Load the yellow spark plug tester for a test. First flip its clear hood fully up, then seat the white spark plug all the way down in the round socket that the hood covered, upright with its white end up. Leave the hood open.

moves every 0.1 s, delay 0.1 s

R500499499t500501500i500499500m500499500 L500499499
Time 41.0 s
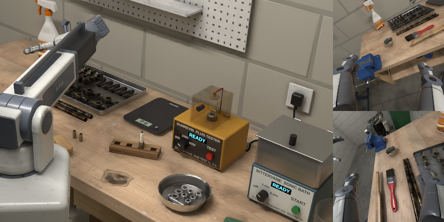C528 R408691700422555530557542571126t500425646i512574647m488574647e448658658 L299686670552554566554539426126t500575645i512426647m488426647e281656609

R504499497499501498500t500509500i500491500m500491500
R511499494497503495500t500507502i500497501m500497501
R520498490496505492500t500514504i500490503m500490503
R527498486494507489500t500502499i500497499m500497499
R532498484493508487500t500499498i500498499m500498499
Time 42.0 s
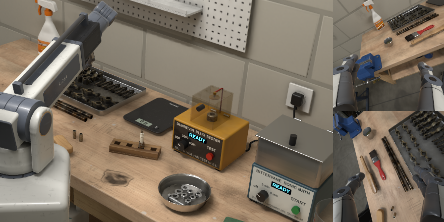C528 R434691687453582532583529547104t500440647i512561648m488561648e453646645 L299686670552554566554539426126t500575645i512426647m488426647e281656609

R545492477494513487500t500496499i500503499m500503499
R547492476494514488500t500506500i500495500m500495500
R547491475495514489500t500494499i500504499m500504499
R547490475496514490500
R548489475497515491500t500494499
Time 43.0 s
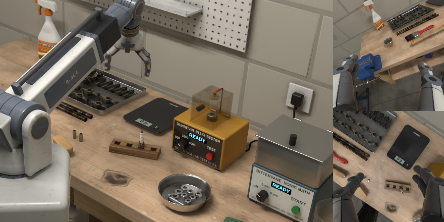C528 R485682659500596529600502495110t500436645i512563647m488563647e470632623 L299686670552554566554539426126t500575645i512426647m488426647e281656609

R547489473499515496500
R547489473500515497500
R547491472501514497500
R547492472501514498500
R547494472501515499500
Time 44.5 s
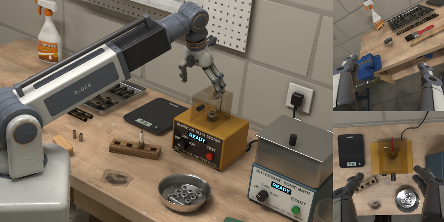C528 R539677625520594526579500439110t500436645i512563647m488563647e506627598 L299686670552554566554539426126t500575645i512426647m488426647e281656609

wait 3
R499498499
hold
hold
R500500499t500502500
R503507495t500510500i500492500m500492500
R506516492500501500500t500512500i500489500m500489500
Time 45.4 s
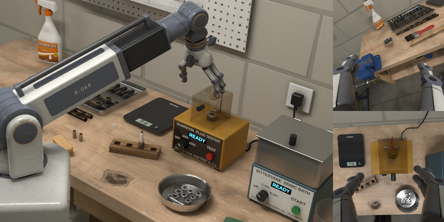C528 R539677625520594526579500439109t500437645i512563647m488563647e506627597 L299686670552554566554539426126t500575645i512426647m488426647e281656609

R507524495t500510500i500489500m500489500
R507529501t500506500i500489500m500489500
R507528504t500504500i500489500m500489500
R505524505t500504500i500501500m500490500
R503518505t500506500i500503500m500502500
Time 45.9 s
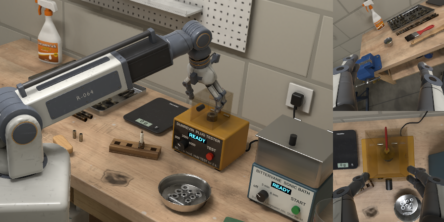C528 R543690624520595526579500438082t500449645i512548647m488548647e509638597 L299686670552554566554539426126t500575645i512426647m488426647e281656609

R502513504t500499501i500497500m500498500
R501506502t500503501i500492500m500493500
Rt500506501i500489500m500489500
Rt500508500i500491500
R499499501t500511499i500489499m500488499
R500497502
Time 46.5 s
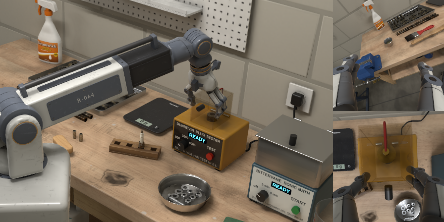C528 R544695625520594526579500438080t500450646i512547647m488547647e510643598 L299686670552554566554539426126t500575645i512426647m488426647e281656609

R501493504
R504487508i500490500m500489500
R507482512501500499500
R510479516502500499500
R513479520502500499500 L500499500
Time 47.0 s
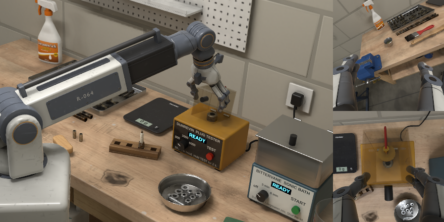C528 R547690628521594526578500438079t500451645i512547647m488547646e512639600 L299686670552554566554539426126t500575645i512426647m488426647e281656609

R517481525502500499500
R519484528502500498500
R520490529502500498500
R520495529503500499500
R518500527502500499500
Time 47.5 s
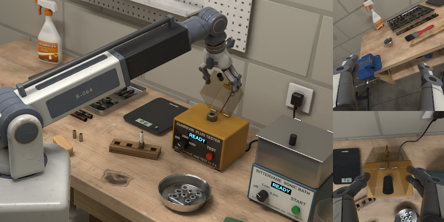C528 R557683641523593528578500438079t500451645i512547647m488547646e521632611 L299686670552554566554539426126t500575645i512426647m488426647e281656609

R516503523502500498500
R512504517
R508504512
R504502507
hold
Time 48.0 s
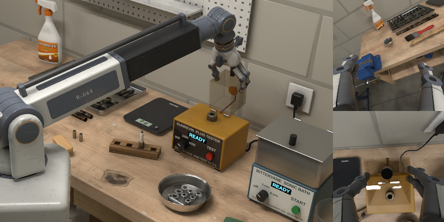C528 R564685651524592530578500438079t500451645i512547647m488547646e528634619 L299686670552554566554539426126t500575645i512426647m488426647e281656609

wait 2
Rt500505500i500495500m500494500
Rt500499500i500499500m500500501
Rt500498500i500501500m500501500
Rt500497500i500503500m500502500
Rt500496500i500504500m500503500
Rt500493500i500508500m500508500
Rt500493500i500508500m500510500
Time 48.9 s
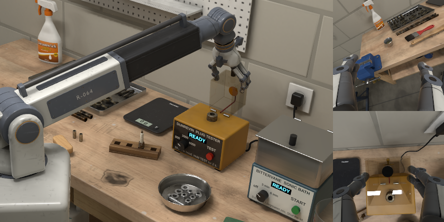C528 R564685651524592530578500438086t500447645i512550647m488550647e528634620 L299686670552554566554539426126t500575645i512426647m488426647e281656609

Rm500507500
Rm500503500
hold
hold
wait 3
R495487493t500510500i500493500m500492500
